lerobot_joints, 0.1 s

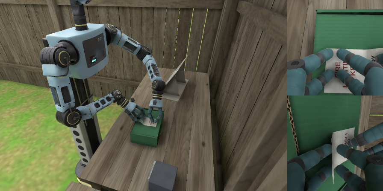R joints 7 20 -72 104 -36 -71 77, 384 -8 102, 77 5 -64, 64 5 77, 5, tips 19 -11 131, 19 10 130, -19 8 131, -19 -11 131. L joints 55 28 -89 80 85 -41 47, 465 -9 106, 6 -57 -82, -100 -7 -2, 4, tips 18 10 132, 19 -10 131, -19 -9 131, -19 11 131. Torso joints 841. Base. Camera 653 -755 808, -27 79 -56, 95 32 -1
{"right_j1.pos": 7.1, "right_j2.pos": 20.1, "right_j3.pos": -71.6, "right_j4.pos": 104.1, "right_j5.pos": -35.8, "right_j6.pos": -71.0, "right_j7.pos": 77.5, "right_grip.pos": 4, "right_thumb_x.pos": 18.8, "right_thumb_y.pos": -10.6, "right_thumb_z.pos": 131.2, "right_index_x.pos": 18.6, "right_index_y.pos": 10.1, "right_index_z.pos": 130.4, "right_middle_x.pos": -18.6, "right_middle_y.pos": 8.3, "right_middle_z.pos": 131.1, "right_ring_x.pos": -18.6, "right_ring_y.pos": -10.7, "right_ring_z.pos": 131.0, "left_j1.pos": 54.7, "left_j2.pos": 28.1, "left_j3.pos": -89.0, "left_j4.pos": 80.3, "left_j5.pos": 84.6, "left_j6.pos": -40.5, "left_j7.pos": 46.6, "left_grip.pos": 3, "left_thumb_x.pos": 18.4, "left_thumb_y.pos": 9.7, "left_thumb_z.pos": 131.5, "left_index_x.pos": 18.6, "left_index_y.pos": -10.3, "left_index_z.pos": 131.4, "left_middle_x.pos": -18.6, "left_middle_y.pos": -9.3, "left_middle_z.pos": 130.7, "left_ring_x.pos": -18.6, "left_ring_y.pos": 10.6, "left_ring_z.pos": 130.9, "t1.pos": 841.0, "forward.pos": 0.0, "left.pos": 0.0, "turn_left.pos": 0.0}

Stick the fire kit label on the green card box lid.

{"right_j1.pos": 7.4, "right_j2.pos": 20.1, "right_j3.pos": -70.6, "right_j4.pos": 105.8, "right_j5.pos": -32.3, "right_j6.pos": -72.5, "right_j7.pos": 74.9, "right_grip.pos": 22, "right_thumb_x.pos": 18.8, "right_thumb_y.pos": -22.9, "right_thumb_z.pos": 130.2, "right_index_x.pos": 18.6, "right_index_y.pos": 18.9, "right_index_z.pos": 130.9, "right_middle_x.pos": -18.6, "right_middle_y.pos": 19.8, "right_middle_z.pos": 130.9, "right_ring_x.pos": -18.6, "right_ring_y.pos": -24.6, "right_ring_z.pos": 130.5, "left_j1.pos": 54.2, "left_j2.pos": 27.9, "left_j3.pos": -89.0, "left_j4.pos": 79.6, "left_j5.pos": 84.9, "left_j6.pos": -40.1, "left_j7.pos": 45.9, "left_grip.pos": 3, "left_thumb_x.pos": 18.4, "left_thumb_y.pos": 9.3, "left_thumb_z.pos": 131.0, "left_index_x.pos": 18.6, "left_index_y.pos": -10.7, "left_index_z.pos": 131.4, "left_middle_x.pos": -18.6, "left_middle_y.pos": -11.3, "left_middle_z.pos": 131.7, "left_ring_x.pos": -18.6, "left_ring_y.pos": 9.4, "left_ring_z.pos": 131.0, "t1.pos": 840.6, "forward.pos": -0.1, "left.pos": 0.0, "turn_left.pos": 0.0}
